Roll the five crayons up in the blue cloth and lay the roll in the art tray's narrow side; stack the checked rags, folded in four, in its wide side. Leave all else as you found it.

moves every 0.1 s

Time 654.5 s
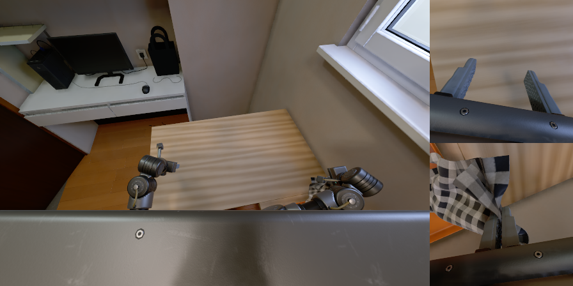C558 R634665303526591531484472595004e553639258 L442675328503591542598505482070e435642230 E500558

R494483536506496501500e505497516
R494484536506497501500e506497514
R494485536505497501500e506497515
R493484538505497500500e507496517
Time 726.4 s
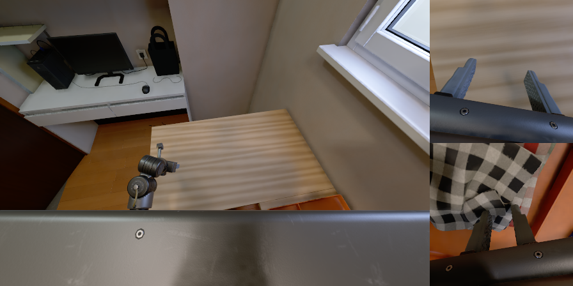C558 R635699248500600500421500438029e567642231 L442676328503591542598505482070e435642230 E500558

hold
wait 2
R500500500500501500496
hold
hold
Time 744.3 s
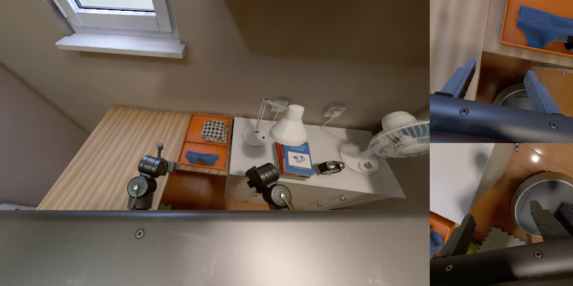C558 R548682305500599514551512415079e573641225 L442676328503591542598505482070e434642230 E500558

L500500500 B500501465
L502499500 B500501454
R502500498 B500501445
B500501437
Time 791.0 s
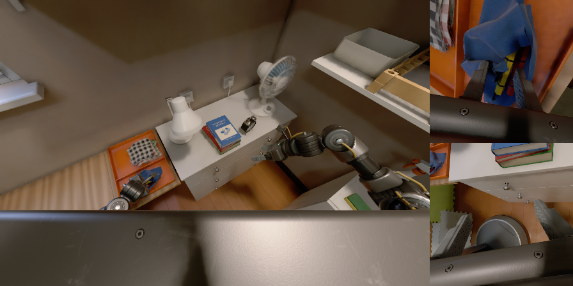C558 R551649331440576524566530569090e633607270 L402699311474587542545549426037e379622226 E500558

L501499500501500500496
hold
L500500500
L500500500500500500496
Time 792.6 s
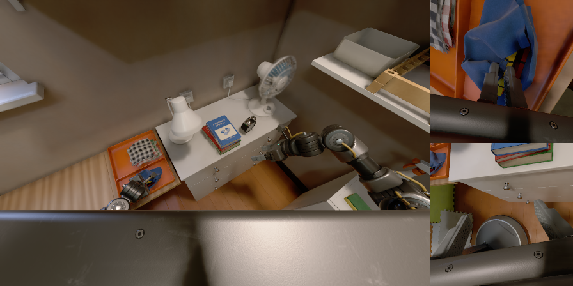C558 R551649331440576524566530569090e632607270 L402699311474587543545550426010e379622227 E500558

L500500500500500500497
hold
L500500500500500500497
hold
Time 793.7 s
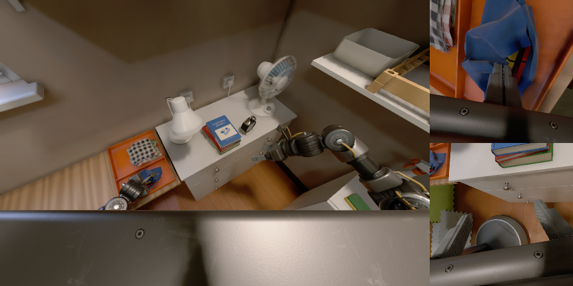C558 R551649331440576524566530569090e632607270 L402698312475587542545549425001e379622226 E500558

L495485502497500498500
L494484503497500498500
L493483504497500498500
L491482506496500498500
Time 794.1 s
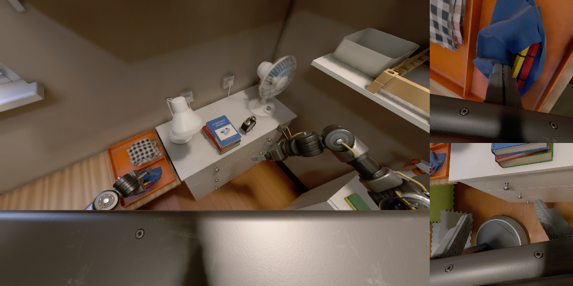C558 R551649331440576524566530569090e633607270 L399691313477589538546545423001e382624223 E500558

L488482506496500498500
L485482508496500498500e560533512
L483483509496500498500e578537530
L482484509496500498500e591534554
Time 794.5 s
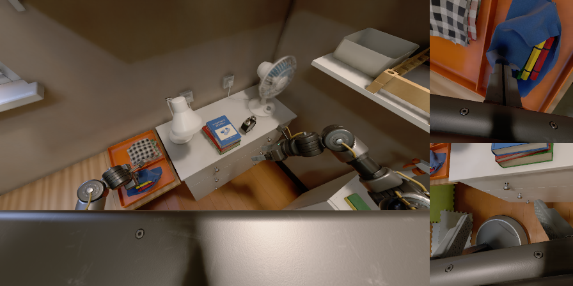C558 R551649331440576524566530569090e633607270 L393684316480592534548539422001e404636227 E500558

L485486507496500498500e594522572
L489489506496500499500e585507576
L493492505495501499500e562497565
L493493504495501498500e539492551
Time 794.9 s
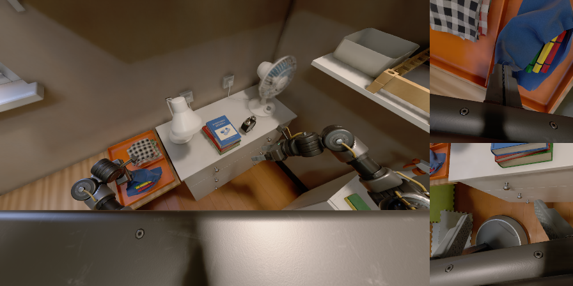C558 R551649331440576523566530569090e632607270 L388679318483594529549534420001e437641254 E500558

L495494503e519492532
Le507496514
hold
hold
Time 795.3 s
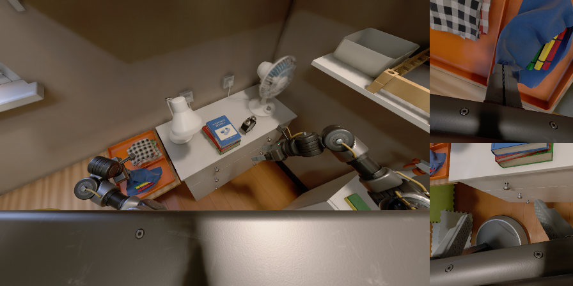C558 R551649331440576524566530569090e633607270 L387678319484595527549531419001e442639263 E500558

hold
hold
hold
L493501503498500499500e495499504
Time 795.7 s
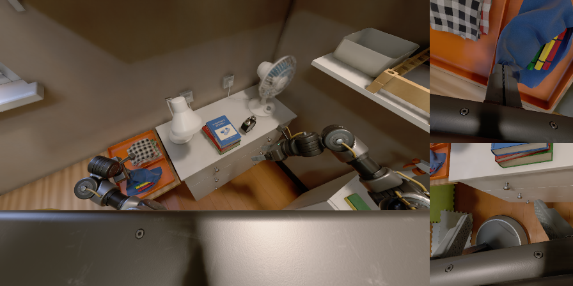C558 R551649331440576524566530569090e632607270 L387678319484595527549531419001e442639262 E500558

L486502506496500498500e488498508
L478504510495500497500e477498510
L472506513494500496500e467497508
L470507514494500496500e461496507
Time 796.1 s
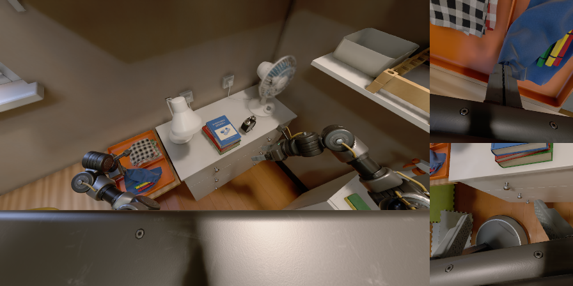C558 R551649331440576524566530569090e632607270 L379680323488597520550523417001e433638266 E500558

L471508514494500496500e459494508
L475510514494500497500e459493507
L479513513494500497500e459492505
L481517513495500497500
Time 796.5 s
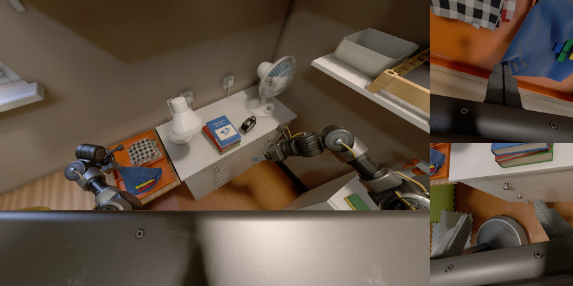C558 R551649331440576524566530569090e633607270 L369684329493599511551513415001e417636269 E500558

L482520513495500496500
L483521512495500496500
L485519511495500497500
L489515507496500498500
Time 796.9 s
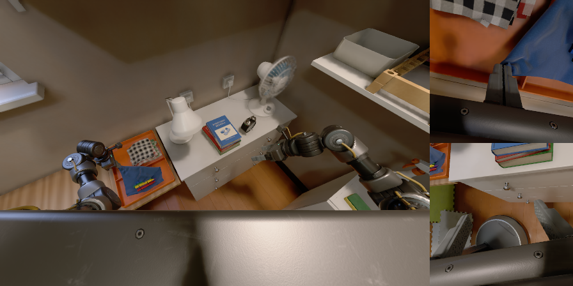C558 R551649331440576524566530569090e633607270 L362692333498600504552505414001e400630271 E500558

L493509504497500498500
L497504502498500499500
L499501501
hold
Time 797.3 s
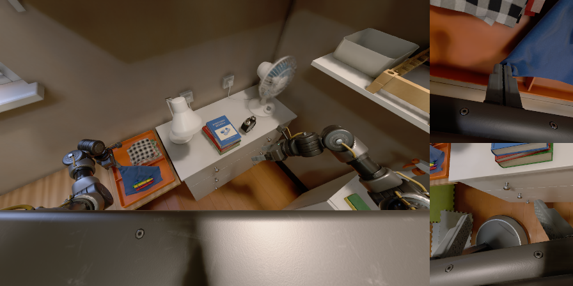C558 R551649331440576524566530569090e632607270 L360695335500600500552500414001e396627274 E500558

hold
hold
L501505499
L501509498
L501512497
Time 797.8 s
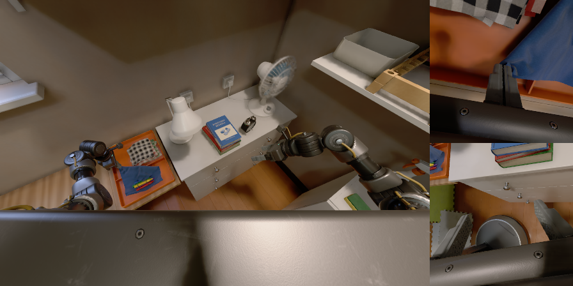C558 R551649331440576524566530569090e632607270 L360698334500600500552500414001e396627273 E500558

L501511498500500500510
L501508498500500500509
L500503499
hold
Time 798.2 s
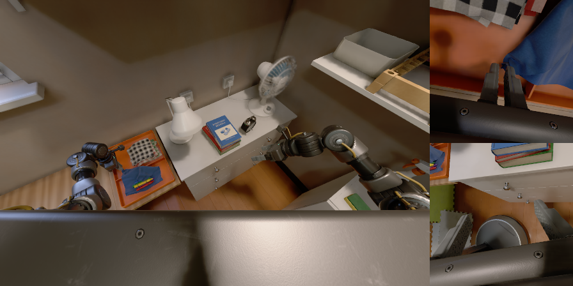C558 R551649331440576524566530569090e632607270 L360700334500600500552500414010e395627272 E500558

L500499501500500500508
hold
hold
hold
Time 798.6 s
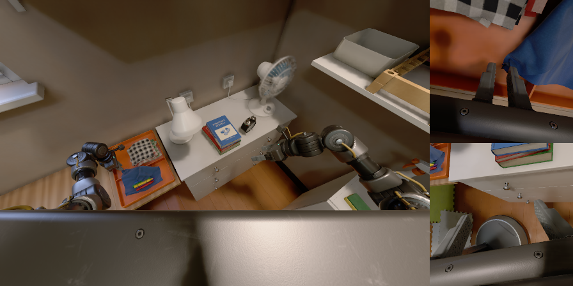C558 R551649331440576524566530569090e632607270 L360700334500600500552500414018e395627272 E500558

L500498499500499500503
L501491499500497500500
L503483499500495500503
L506477498500492500500
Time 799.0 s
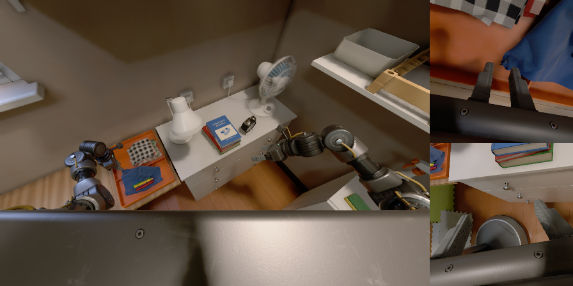C558 R551649331440576524566530569090e633607270 L361696334500600500556500417024e397628272 E500558

L508475497500490500503
L510480495501489500500
L511487494501488500500
L514492493501487500500
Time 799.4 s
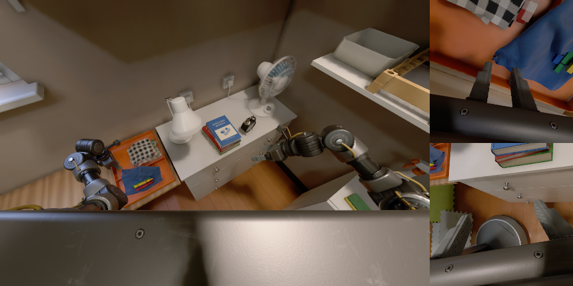C558 R551649331440576523566530569090e632607270 L365688332500600502569501427027e407631273 E500558

L516493492501487501505
L519494491502486501500
L520494490502486500500
L521495490502486500500
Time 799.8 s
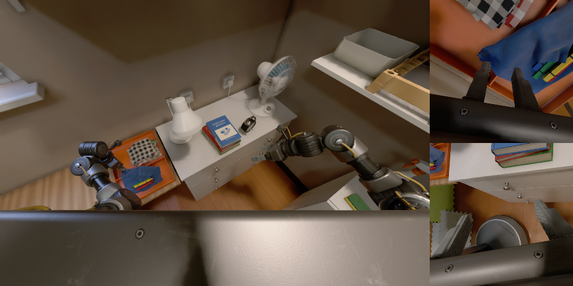C558 R551649331440576524566530569090e632607270 L373686328499600504582504442032e418635271 E500558

L521496490501486501504
L520498491501486501500
L518499492502486500500
L516501492502486499500
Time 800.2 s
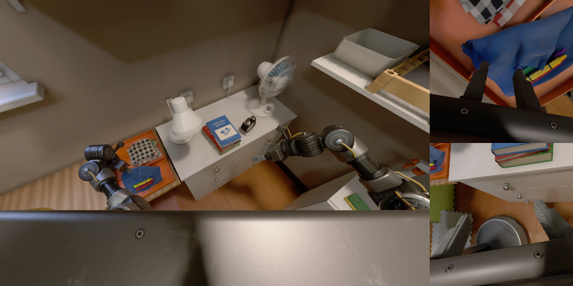C558 R551649331440576524566530569090e632607270 L380685325497600506590505457036e428638266 E500558

L515502492502485499500
L515504492502485499500
L516505492502485499503
L517507492502484498500
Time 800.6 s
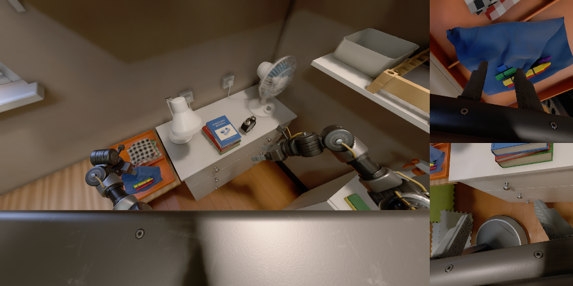C558 R551649331440576523566530569090e632607270 L387686321497600508598505480039e434640260 E500558

L516508492502484498500
L515509493503484498500
L514510492502485499500
L513509493502485499500
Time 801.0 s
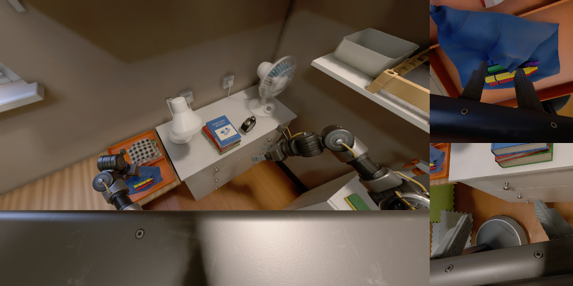C558 R551649331440576523566530569090e632607270 L393690318497599511600503503039e438641252 E500558

L512509494502486499503
L510508495502487498500
L508507496502488498500
L506505497502489499500
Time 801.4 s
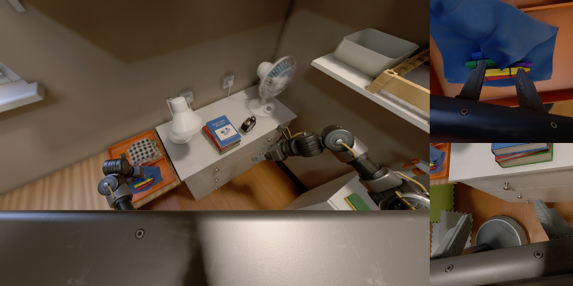C558 R551649331440576524566530569090e632607270 L397693316497599512598501519042e439642246 E500558

L504503498502491500500
L501501499501495500500
hold
L500500500
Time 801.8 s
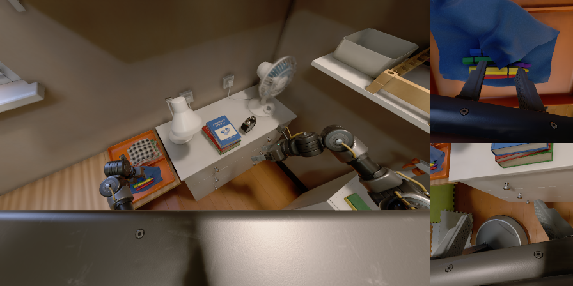C558 R551649331440576524566530569090e632607270 L397694316496599514596500528042e439642243 E500558

hold
hold
L500506501
L499512502500500500503
L498516503
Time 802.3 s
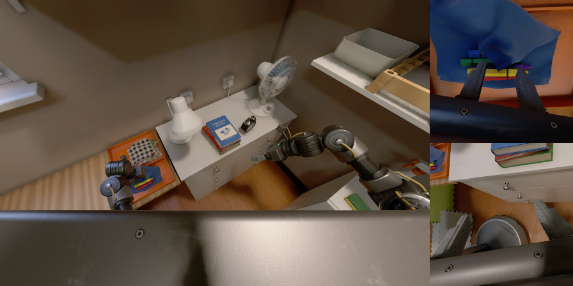C558 R551649331440576524566530569090e632607270 L397695316496599514596500527042e437642243 E500558

L498517503
L499515502
L499512501
L500509501
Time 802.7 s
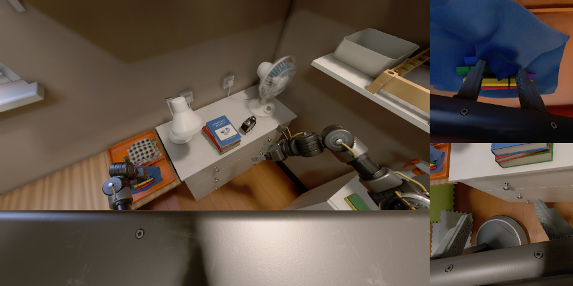C558 R551649331440576524566530569090e633607270 L397702317496599514596500528045e433642241 E500558

L500508500
L500506501
L500504501
L500502500500500500497
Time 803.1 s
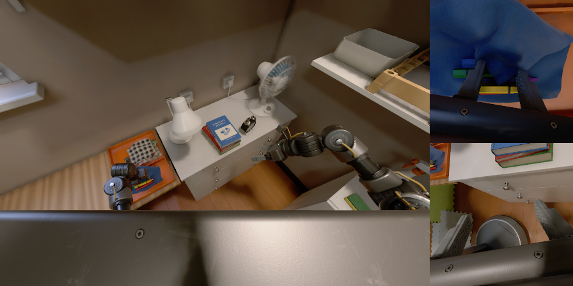C558 R551649331440576524566530569090e632607270 L397705317496599514596500528045e431642241 E500558

hold
L500501500500500500496
L500501500500500500496
hold
